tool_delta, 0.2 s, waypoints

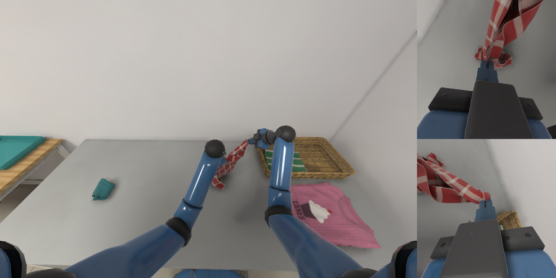R 235 530 565, -35 73 59, 24 -54 81, 2. L 46 580 469, 9 88 46, 58 33 -75, 3. Base. Head 0 42. Camera 1600, 0 67 74, 100 0 0

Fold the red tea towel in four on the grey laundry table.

R510513487493496495501 L498468483508504512497 B500500500 E500501
